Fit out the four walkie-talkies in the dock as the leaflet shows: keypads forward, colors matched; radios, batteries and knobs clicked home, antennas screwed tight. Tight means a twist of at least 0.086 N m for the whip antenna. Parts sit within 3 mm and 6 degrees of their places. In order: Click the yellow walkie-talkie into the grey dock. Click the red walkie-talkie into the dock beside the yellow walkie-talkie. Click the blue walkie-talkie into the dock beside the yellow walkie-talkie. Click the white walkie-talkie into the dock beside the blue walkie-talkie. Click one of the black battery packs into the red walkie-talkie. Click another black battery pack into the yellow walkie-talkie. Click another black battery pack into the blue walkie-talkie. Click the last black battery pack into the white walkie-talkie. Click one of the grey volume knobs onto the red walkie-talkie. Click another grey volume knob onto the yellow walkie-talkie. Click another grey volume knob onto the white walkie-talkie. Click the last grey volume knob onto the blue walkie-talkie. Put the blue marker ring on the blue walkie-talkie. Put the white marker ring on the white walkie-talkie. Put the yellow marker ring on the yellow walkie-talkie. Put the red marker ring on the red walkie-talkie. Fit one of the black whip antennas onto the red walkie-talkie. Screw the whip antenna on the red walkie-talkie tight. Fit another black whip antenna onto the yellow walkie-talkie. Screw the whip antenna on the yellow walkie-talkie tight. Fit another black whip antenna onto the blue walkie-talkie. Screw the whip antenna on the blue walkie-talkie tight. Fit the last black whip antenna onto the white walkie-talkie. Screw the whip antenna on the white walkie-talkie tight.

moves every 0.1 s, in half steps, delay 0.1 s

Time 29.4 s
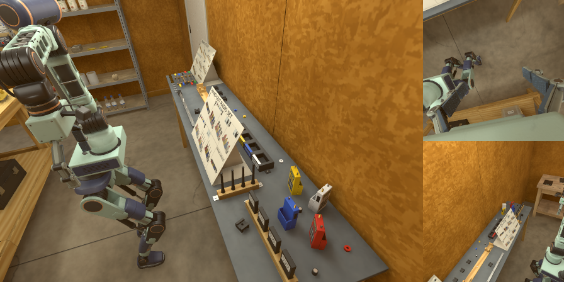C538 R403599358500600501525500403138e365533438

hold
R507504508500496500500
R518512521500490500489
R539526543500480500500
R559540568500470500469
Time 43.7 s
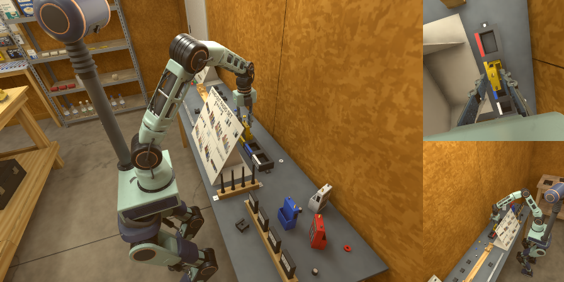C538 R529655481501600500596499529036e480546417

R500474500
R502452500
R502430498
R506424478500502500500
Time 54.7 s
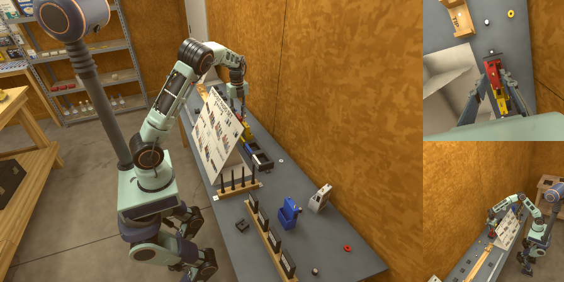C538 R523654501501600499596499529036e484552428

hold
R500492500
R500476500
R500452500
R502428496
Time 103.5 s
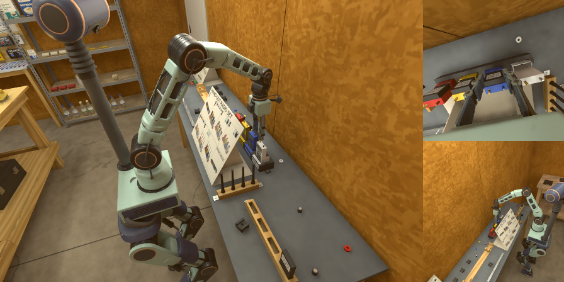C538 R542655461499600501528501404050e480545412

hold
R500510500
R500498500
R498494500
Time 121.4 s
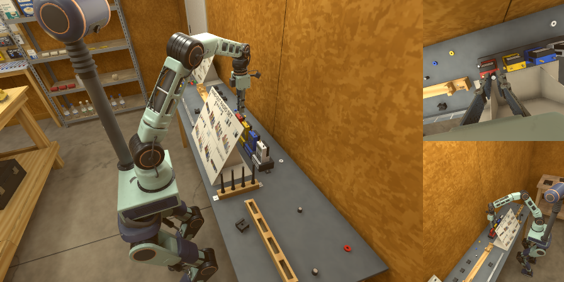C538 R525641497499600501529501404015e477547427

R496518496498500498500
R498518496
R500518500
R500518500
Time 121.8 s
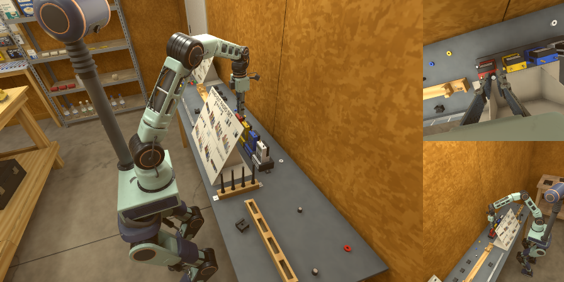C538 R525644497500600500529500404015e476547427

R498518500
R500514500
R500512500
R500516500
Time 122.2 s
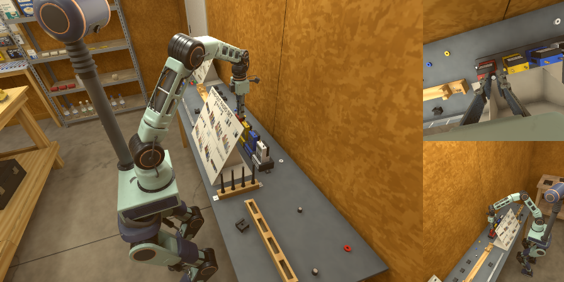C538 R525647497500600500529500404015e477548428

R500520500
R500524500500500500500
R500528500
hold
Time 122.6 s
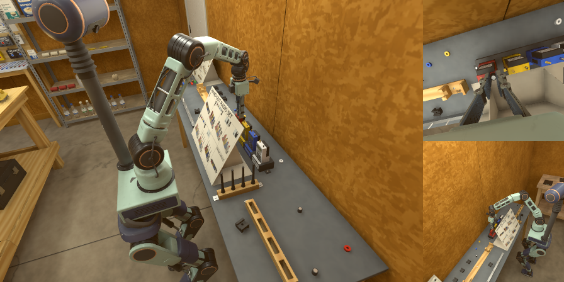C538 R525648497501600501529500404015e477548428

hold
hold
hold
R500508500
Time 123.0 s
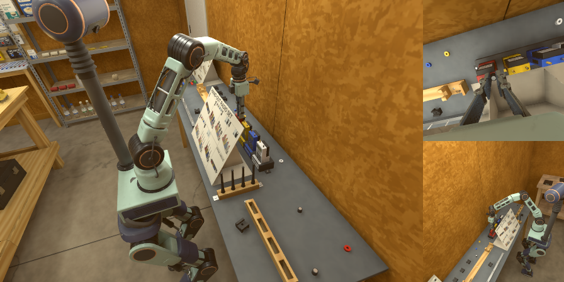C538 R525649497501600501529500404015e477548428

R500496500
R500494500
hold
hold
R500494500500500500510
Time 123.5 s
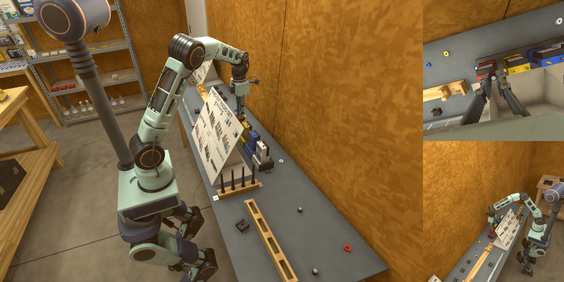C538 R525649497500600500529500404014e477548428

hold
hold
hold
R500494498
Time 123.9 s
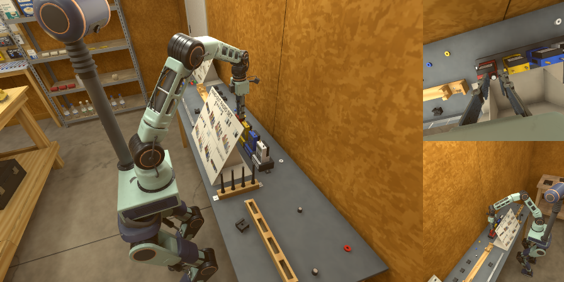C538 R525648497500600500529500404025e477548428

R500476498
R502460488
R508450468
R515450434
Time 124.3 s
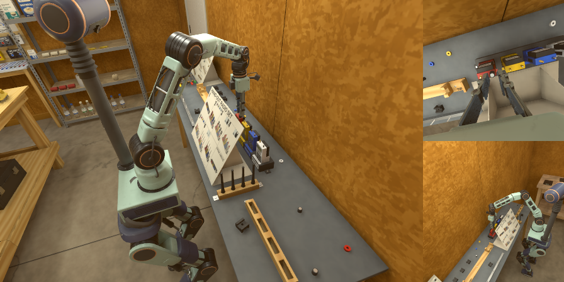C538 R525642495500600500529500404025e476546427

R521460402
R524470382
R526478376498502502500e469474440
R526484372498502502503e471480446
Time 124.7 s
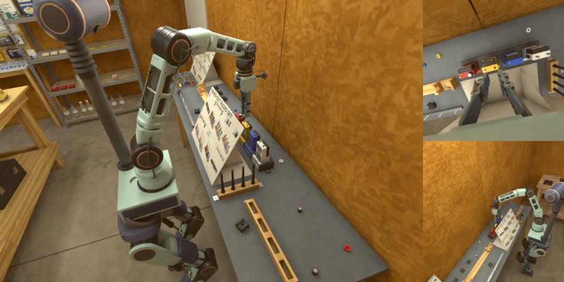C538 R530633473501600501529501404025e469540416

R526490372e471482454
R526492376
R528496374498502500500
R528500372
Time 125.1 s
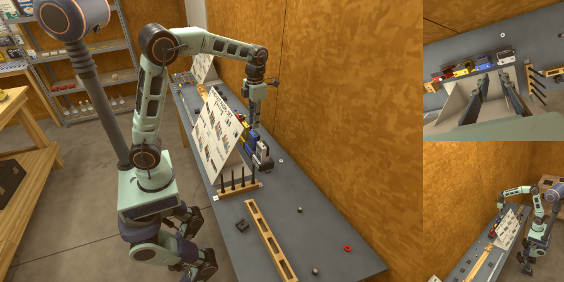C538 R536631446500600501528501404028e462535405

R526500372
R526504374498500502503
R526506376
R528510372498502500505
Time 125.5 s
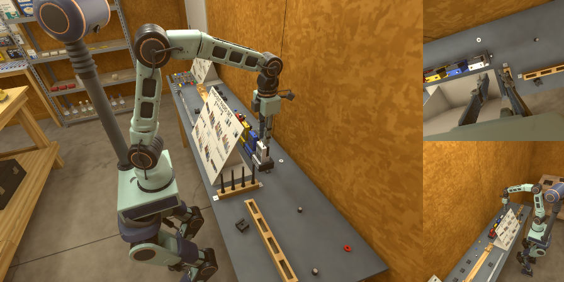C538 R542632418500600501527501404030e460534399

R526512374
R526516376
R526518376
R526522376498502500500
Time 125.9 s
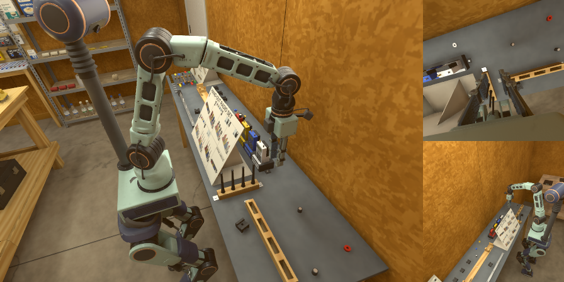C538 R548634391500600501527501404033e463536393

R526524376
R526530380498500500503e537526451
R526534380
R526540380
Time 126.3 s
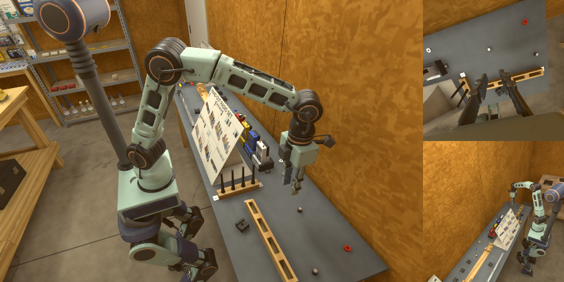C538 R554640364499600501526501403036e471540384

R526546384498502498500
R524554388
R524564390
R523574400
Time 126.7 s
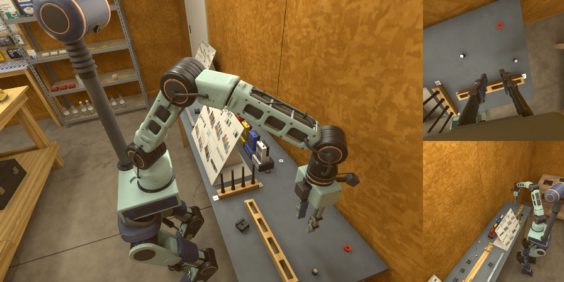C538 R559651339499600500525501403036e481550372

R521584412
R515578432
R509560458498502500500
R506536480
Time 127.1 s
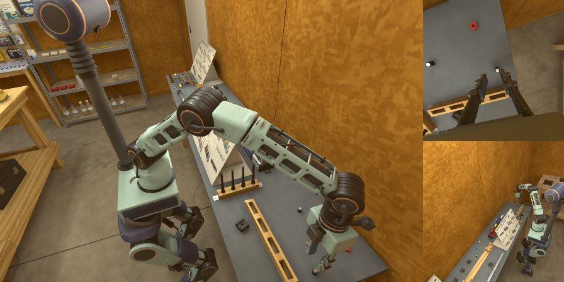C538 R563668321499600500525501403036e490563360

hold
R502502500500500498500
hold
hold
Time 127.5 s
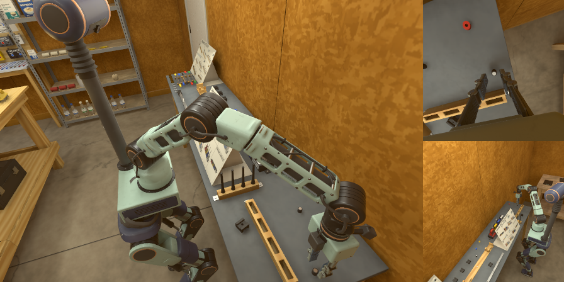C538 R563671320500600500524500403036e492566358

R500512500
R500526500
R500534498
R500530500500498498500
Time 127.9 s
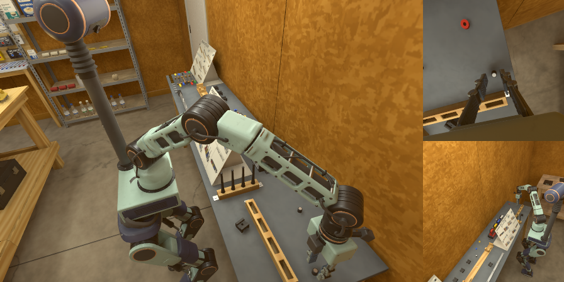C538 R563675320500600500524501403036e492567358

R500520500
R498510500500500500464
R500504500
hold
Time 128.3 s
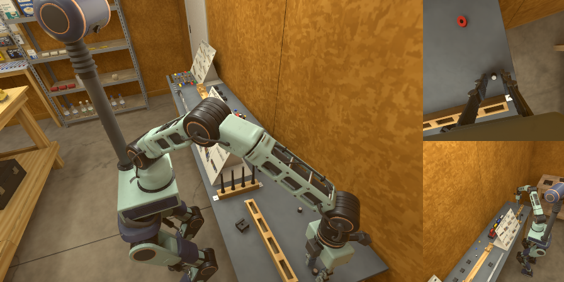C538 R563678320500600500525500403036e493569357

hold
hold
hold
hold
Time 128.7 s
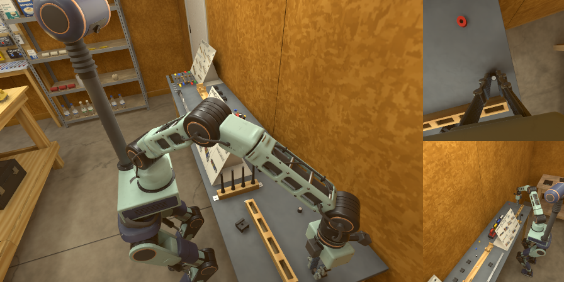C538 R563678320500600500525500403015e493569357

hold
R500498500
R500482500
R500462504
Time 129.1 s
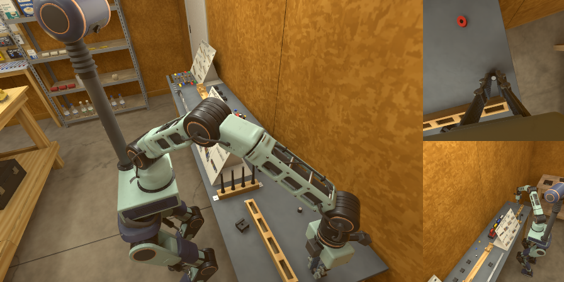C538 R563678320500600500525500403015e493569357

R496434520
R491416542
R485416572
R479432596
